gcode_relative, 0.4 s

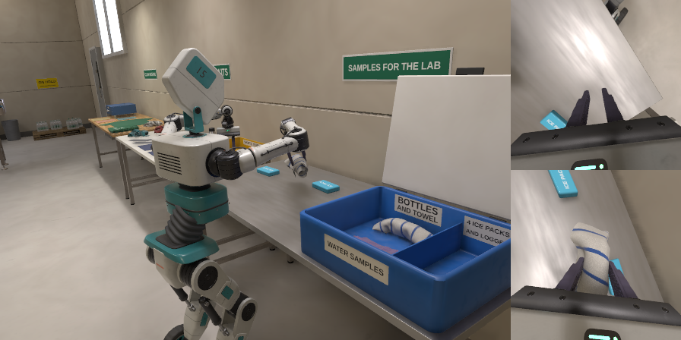R 673 -50 165, 49 20 -85, 71 -65 26, 58. L 512 318 181, 0 0 -100, -74 68 0, 30. Base. Camera -794 -1277 687, 66 70 -28, 71 -70 -7

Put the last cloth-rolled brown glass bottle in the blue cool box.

T1 G91 G1 X-46.1 Y-41.6 Z48.1 A2.8 B3.0 C-12.8 S47.6
